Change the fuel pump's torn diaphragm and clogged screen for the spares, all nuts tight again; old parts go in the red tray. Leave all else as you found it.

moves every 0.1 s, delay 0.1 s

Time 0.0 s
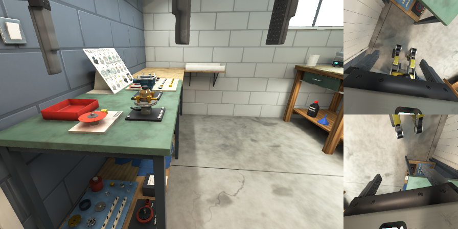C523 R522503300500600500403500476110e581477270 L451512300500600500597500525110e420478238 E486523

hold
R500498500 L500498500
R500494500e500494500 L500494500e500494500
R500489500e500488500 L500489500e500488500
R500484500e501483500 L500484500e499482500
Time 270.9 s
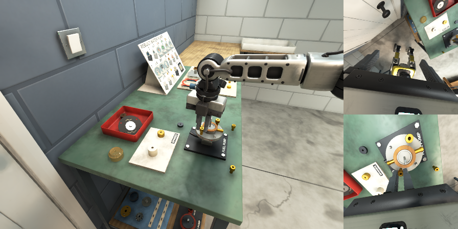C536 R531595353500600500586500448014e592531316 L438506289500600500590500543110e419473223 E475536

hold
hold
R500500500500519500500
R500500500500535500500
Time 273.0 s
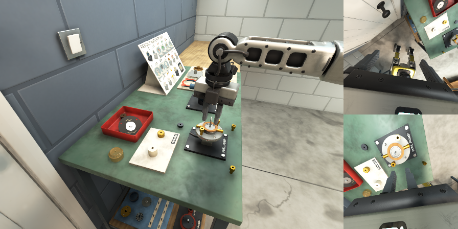C536 R535582348500600500588500452025e599528311 L438506289500600500591500543110e419473223 E475536

R518500478500444499500
R518500477500444499500
R518501477499444500500
R518506478499445500500
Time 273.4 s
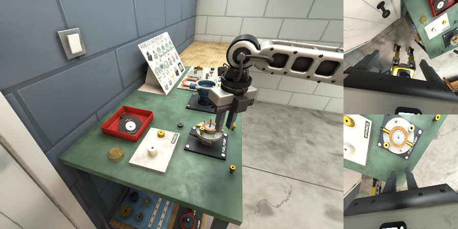C536 R544581337500600501590500543025e608531303 L438506289500600500590500543110e419473223 E475536

R518512478500445500500
R515522481500453500500
R511534488500468500500
R506540494500483500500
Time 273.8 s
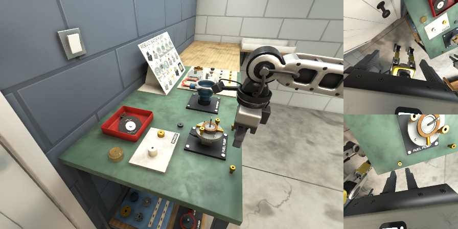C536 R551587328500600500534500594025e615535294 L438506289500600500590500543110e419473223 E475536

R502538497500493500500
R500530499
R500520500
R500511500
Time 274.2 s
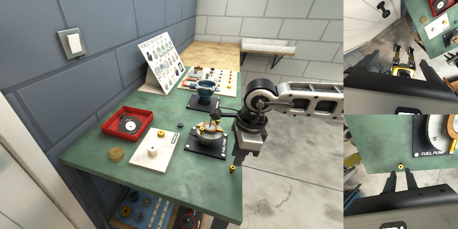C536 R553602326500600500518500598025e616537293 L438506289500600500590500543110e419473223 E475536

hold
R500501500
hold
hold
R500505500
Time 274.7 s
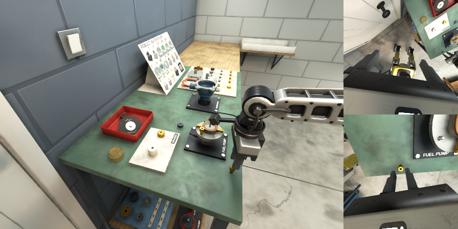C536 R553605326500600500518500598025e616538293 L438506289500600500590500543110e419473223 E475536

R499509500
R499512500
R500512501
R500510501
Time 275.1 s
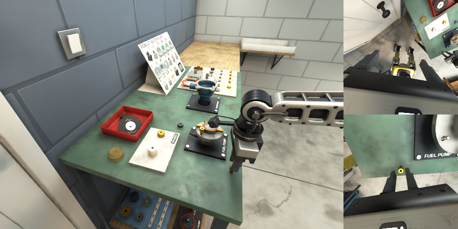C536 R553609326500600500519500598025e616538294 L438506289500600500590500543110e419473223 E475536

R500507500
R500504500
hold
hold
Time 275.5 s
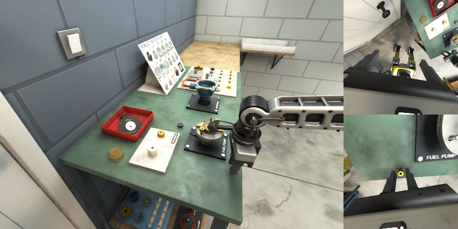C536 R552612326500600500518500598025e615538295 L438506289500600500590500543110e419473223 E475536

R500500500499500500484
hold
hold
hold
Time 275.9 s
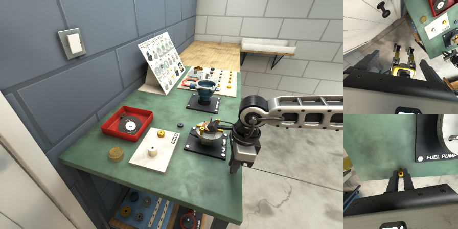C536 R553612326500600500519501598014e615538295 L438506289500600500590500543110e419473223 E475536

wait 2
R500491500
R500481500
R500473500
R500470500
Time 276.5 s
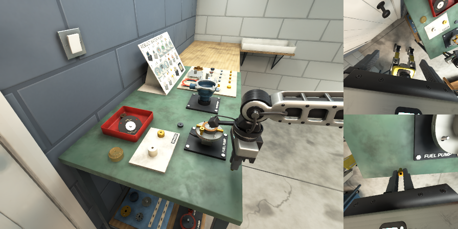C536 R553607326500600500519500598014e616538294 L438506289500600500590500543110e419473223 E475536

R500468500
R500468500
R500468500
R499468501500498499500
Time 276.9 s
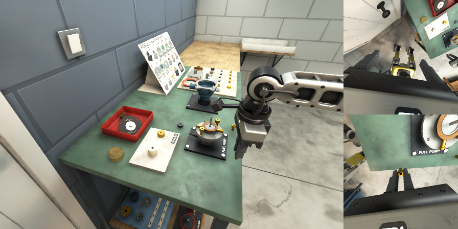C536 R553595326500600500518500598014e617537292 L438506289500600500590500543110e419473223 E475536

R498468504500488499500e495492505
R496470508500476500500e494491507
R494477513500462500500e492491510
R492485516500452500500
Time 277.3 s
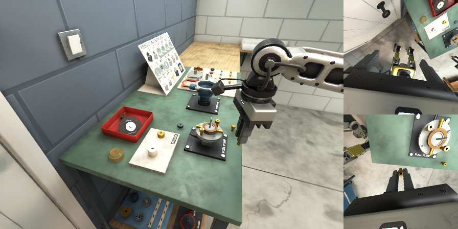C536 R551580328500600500493500600014e615534294 L438507289500600500590500543110e419473222 E475536

R491492518500447500500
R491496518500446500500
R492499518500446500500
R492499518501446500500
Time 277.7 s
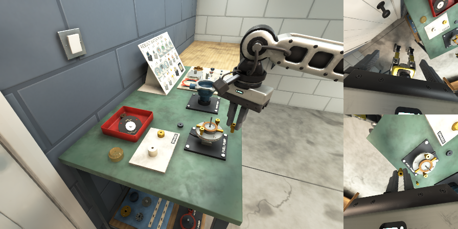C536 R548576336500600500424500566014e610531300 L438506289500600500591500543110e419473223 E475536

R492500518501446500500e489496511
R491501518500446500500e490494510
R492503517500448500500
R492507516500451500500
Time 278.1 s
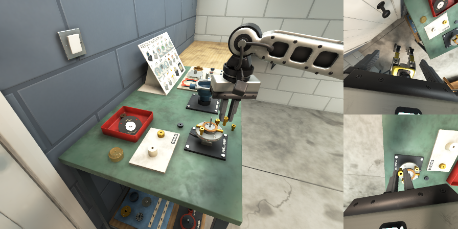C536 R544577344500600500400500491014e606530305 L438506289500600500591500543110e419473222 E475536

R494514513500459500500
R495521510501469500500
R498524505501483500500
R499524501
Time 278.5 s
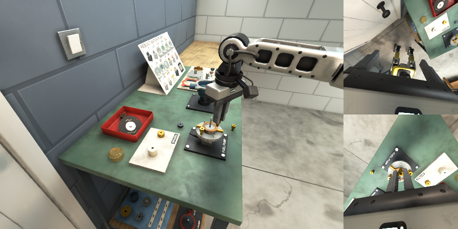C536 R541584349500600500419500441014e602531309 L438506289500600500591500543110e419473222 E475536

R500520500
R500514500
R500507500
hold
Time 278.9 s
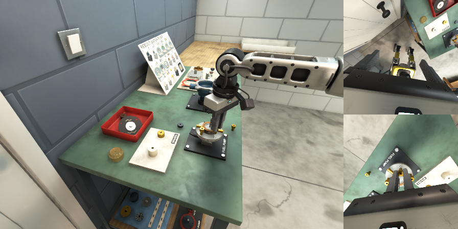C536 R541591349500600500420500439014e602533309 L438506289500600500590500543110e419473222 E475536

hold
hold
R500503500
R500507500
R500508500
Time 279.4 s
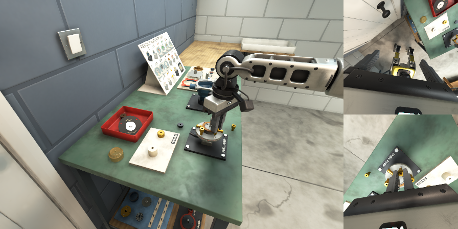C536 R541592349500600500420500440014e602534309 L438506289500600500590500543110e419473223 E475536

R500507500
hold
hold
hold
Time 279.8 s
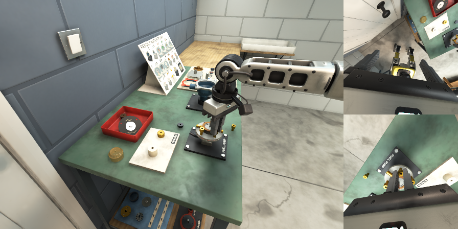C536 R541595349500600500420500440014e602534309 L438506289500600500590500543110e419473223 E475536

R500501500500524500500e501497499
R500501500500548500500
R500501500500557500500
R500501501500557500500
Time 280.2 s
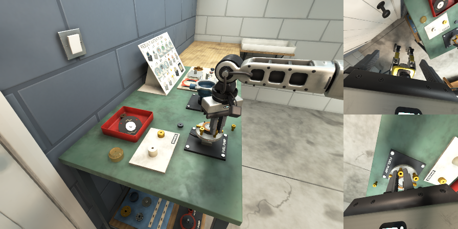C536 R541595349500600500402500481014e602534309 L438506289500600500591500543110e419473223 E475536

R501501501500558500500
R501501500500558500500e499497500
R501501500500558500500
R500501500500558500500
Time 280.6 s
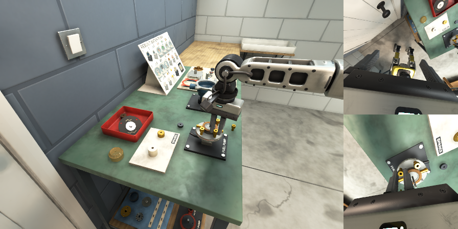C536 R542594349500600500421500562014e602533309 L438506289500600500590500543110e419473223 E475536

R501501500500558500500
R501501501500558500500
R501501500500558500500
R501501500500558500500e501498499
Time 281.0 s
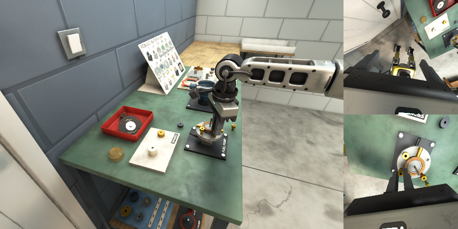C536 R541594349500600500485500599014e602534309 L438506289500600500591500543110e419473223 E475536

R501501500500558500500
R501501500500558500500
R501501500500558500500
R501501500500558500500
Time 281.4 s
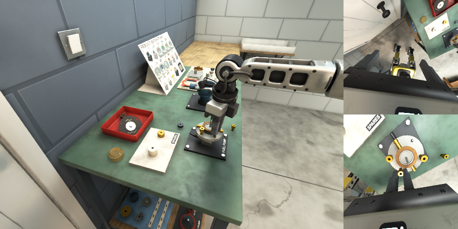C536 R541595349500600500574500568014e602534309 L438506289500600500590500543110e419473223 E475536

R501501500500558500500e498497501
R501501500500558500500
R500501500499558500500
R500501500499558500500
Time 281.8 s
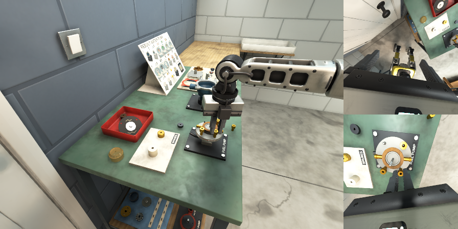C536 R542595349500600501600500499014e602533309 L438506289500600500591500543110e419473223 E475536

R500501500500558500500
R500501500500558500500
R500501500500558500500e498497501
R500501500500558500500
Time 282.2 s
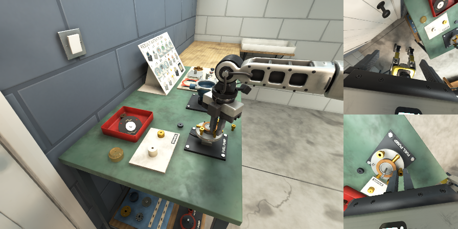C536 R541595349500600500555500416014e602534309 L438506289500600500590500543110e419473223 E475536

R500501500500558500500
R500501500500554500500
R500501500500534500500
hold
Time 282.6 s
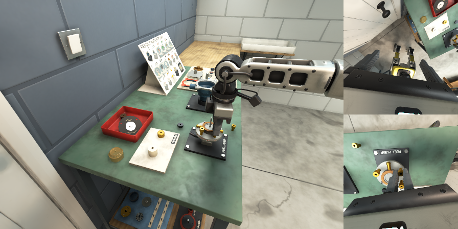C536 R541595349500600500478500402014e601534309 L438506289500600500590500543110e419473223 E475536

R500501501500502500500
hold
R500501500500496500510
R500501500500475500500
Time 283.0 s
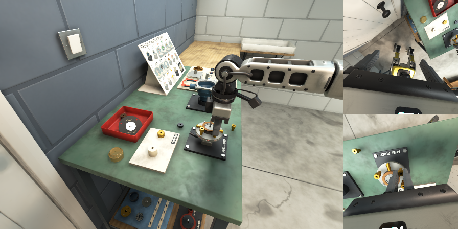C536 R541595349500600500474500403016e601534310 L438506289500600500590500543110e419473223 E475536

R500500501500453500500e501498499
R500499500500442500500
R499499500500440500500
R500500500500440500500
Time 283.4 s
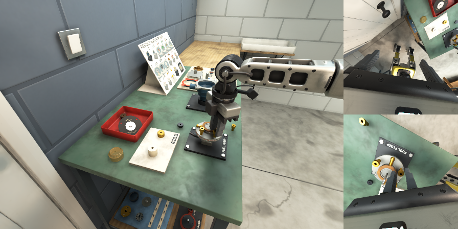C536 R542595349500600500541500409024e602533309 L438506289500600500590500543110e419473223 E475536

R500500500500441500500e501498499
R500500500500441500500
R499500500500440500500
R500500500500440500500
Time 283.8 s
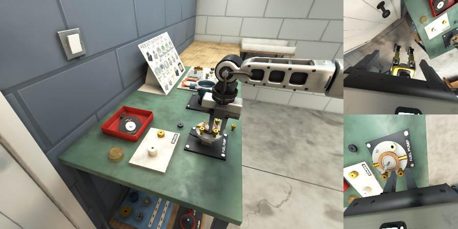C536 R541595349500600500597500475024e601533309 L438506289500600500591500543110e419473223 E475536

R500500500500440500500
R501500500500441500500e501498499
R500500500500441500500
R500500500500440500500
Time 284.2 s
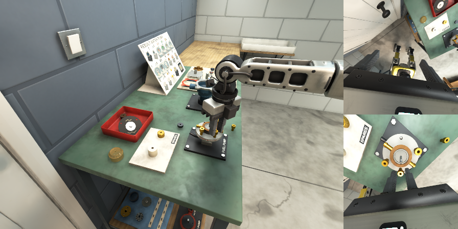C536 R542595349500600500581500559024e602534309 L438506289500600500591500543110e419473222 E475536

R500500500500440500500
R500500500500440500500
R500500500500441500500e501498499
R500500500500441500500
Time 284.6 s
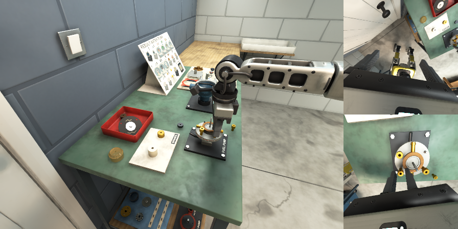C536 R541595349500600500504500600024e602534309 L438507289500600500590500543110e419473222 E475536

R500499501500440500500
R500500500500440500500
R500500500500440500500
R500500500500440500500e499497500
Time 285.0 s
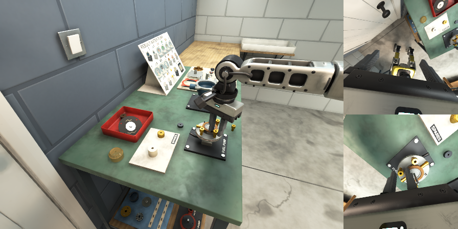C536 R541595349500600500425500566024e602534309 L438507289500600500590500543110e419473222 E475536

R500500500500441500500
R500499500500441500500
R500500500500440500500
R500500500500440500500
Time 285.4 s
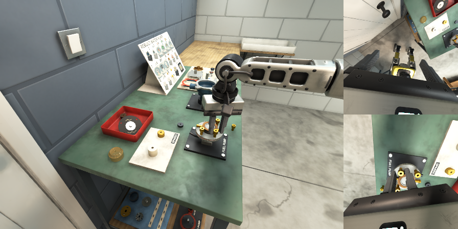C536 R542594349500600500401500483024e602533309 L438506289500600500591500543110e419473223 E475536

R500500500500449500485
R500500500500490500500
R500500500500534500500e498497501
R500500500500556500500
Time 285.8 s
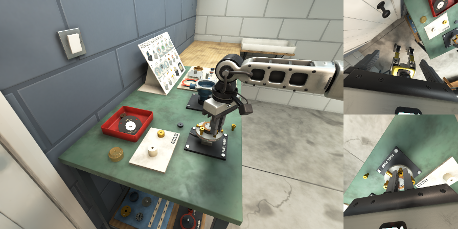C536 R541594349500600500415500447014e602534309 L438506289500600500591500543110e419473223 E475536

R500500501500560500500
R500500501500560500500
R500500501500559500500
R500500500500559500500e501497499
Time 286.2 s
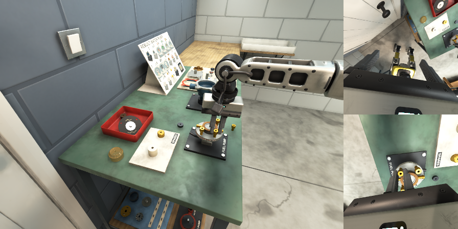C536 R541595349500600500405500532014e602534309 L438506289500600500591500543110e419473223 E475536

R500500500500560500500
R500500500500560500500
R500500500500560500500
R500500500500560500500
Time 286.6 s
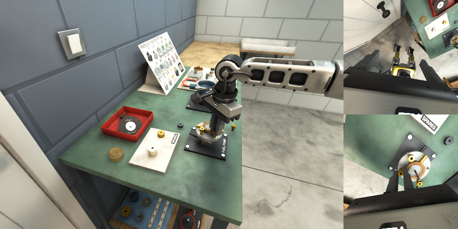C536 R541595349500600500455500589014e601534309 L438506289500600500590500543110e419473222 E475536

R500500500500560500500e501498499
R500500500500559500500
R500500500500559500500
R500500500500560500500
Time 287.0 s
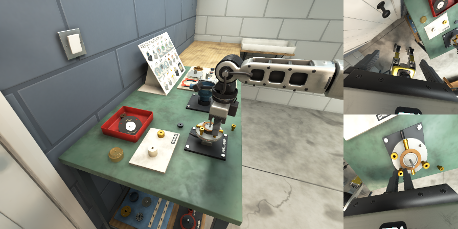C536 R541595349500600500551500586014e602534309 L438506289500600500590500543110e419473222 E475536

R500500500500560500500e501498499
R500500500500560500500
R500500500500560500500
R500500500500559500500
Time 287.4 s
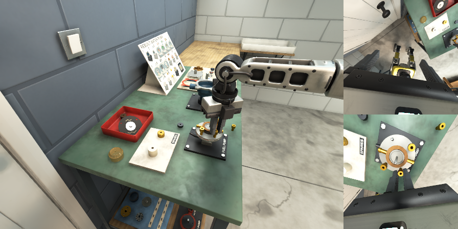C536 R541595349500600500599500514014e602533309 L438506289500600500590500543110e419473223 E475536

R500500500500559500500
R500500500500560500500e501497499
R500500500500560500500
R500500500500560500500
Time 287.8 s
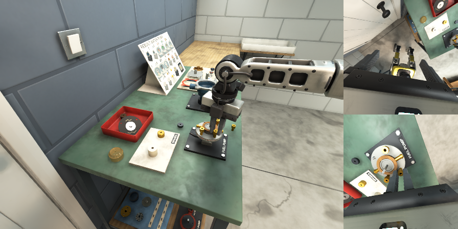C536 R541595349500600500573500432014e602533309 L438506289500600500591500543110e419473223 E475536

R500500500500560500500
R500500500500560500500
R500500500500555501500e499496500
R500500500500535501500
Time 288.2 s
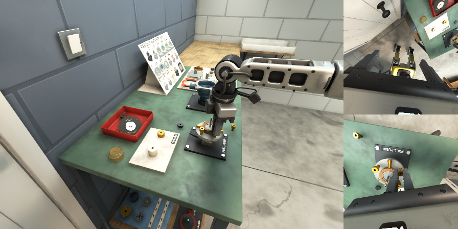C536 R541595349500600500494500400014e601534309 L438506289500600500590500543110e419473222 E475536

R500500500500513500500
hold
hold
R500500500500475500510
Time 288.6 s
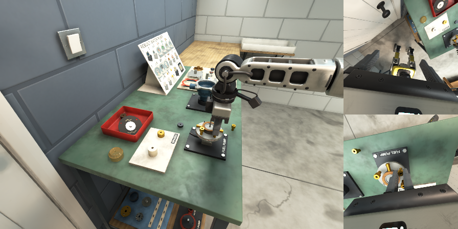C536 R541595349500600500473500404014e601532309 L438506289500600500591500543110e419473223 E475536

R500500500500450500500
R500500500500441500500
R501500500500441500500
R501500500500440500500
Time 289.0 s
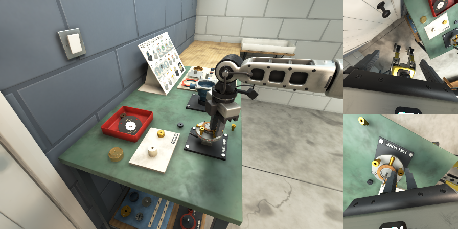C536 R541595349500600500541500409024e602533309 L438506289500600500591500543110e419473223 E475536

R500500500500440500500
R500501500500440500500e498496501
R500500501500440500500
R500499501501441500500
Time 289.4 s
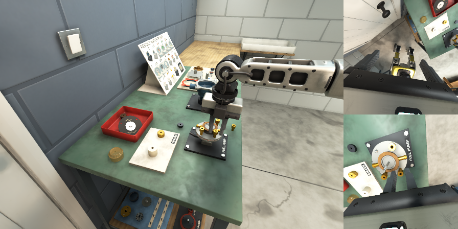C536 R542595349500600500593500464024e601533309 L438506289500600500591500543110e419473222 E475536

R500500500500441500500
R500500499500440500500
R499500500500440500500
R500500500500440500500
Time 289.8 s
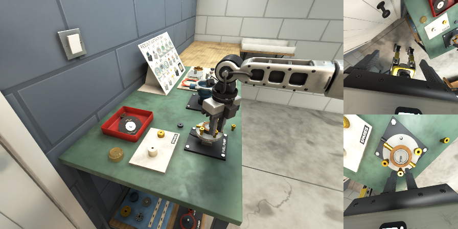C536 R542595349500600500580500559024e601534309 L438506289500600500590500543110e419473222 E475536

R500500500500440500500e501498499
R500500500500440500500
R500500500500441500500
R500501500500441500500
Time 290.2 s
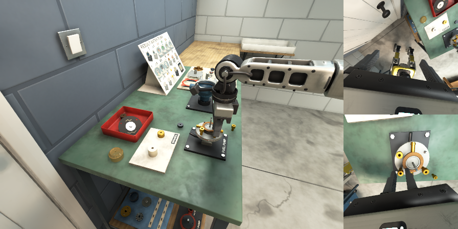C536 R541595349500600500504500600024e601534309 L438506289500600500590500543110e419473223 E475536

R500500500500440500500
R500499500500440500500e501498499
R500500500500440500500
R500500500500440500500
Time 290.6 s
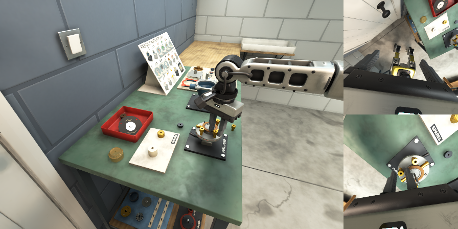C536 R542595349500600500425500566024e602534309 L438507289500600500591500543110e419473222 E475536

R500500500500441500500
R500500500500441500500e499497500
R500501500500440500500
R500500500500440500500
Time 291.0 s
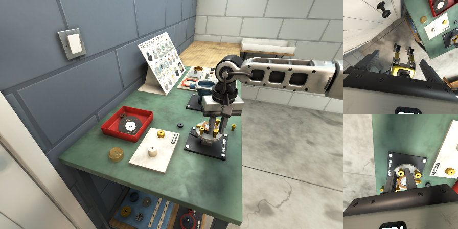C536 R542595349500600500401500483024e602533309 L438506289500600500590500543110e419473222 E475536

R500500500500449500485
R500500500500490500500
R500500501500534500500
R500500500500555500500
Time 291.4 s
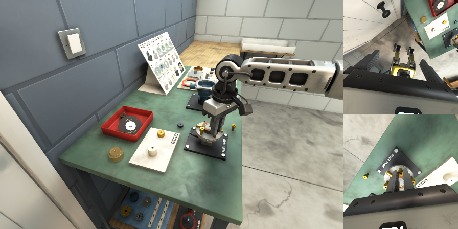C536 R541595349500600500415500447014e602534309 L438506289500600500591500543110e419473223 E475536

R500500500500559500500e498497501
R500500500500560500500
R500500500500560500500
R500500500500560500500
